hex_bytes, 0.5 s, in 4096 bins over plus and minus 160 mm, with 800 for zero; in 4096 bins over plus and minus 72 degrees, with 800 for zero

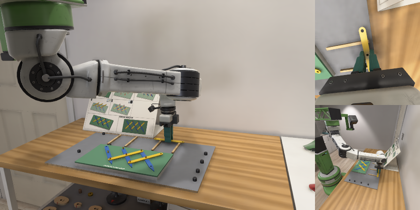R 35 433 1057, 0 100 0, 37 0 93, 15. Base. Camera 461, -1 25 97, 100 4 0

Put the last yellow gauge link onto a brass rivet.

8317BC69F8008007C7FFF800800800
